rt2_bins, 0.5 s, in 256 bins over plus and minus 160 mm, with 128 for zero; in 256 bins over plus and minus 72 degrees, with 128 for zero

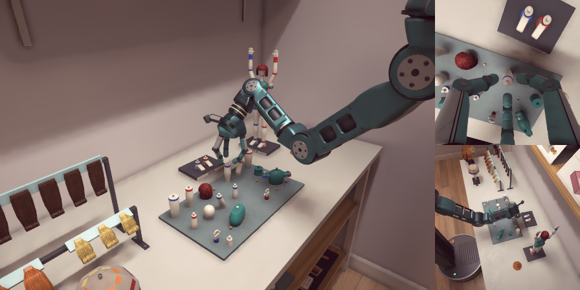R 587 -15 106, 12 8 -99, -18 -98 -10, 37, tips 0 -27 153, 23 13 153, -23 13 152. Base. Camera -10 674 596, 61 -66 -44, -74 -67 -2

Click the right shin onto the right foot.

0 128 128 113 127 129 127 192 128 128 128 128 128 128 128 128 128 128 128 128
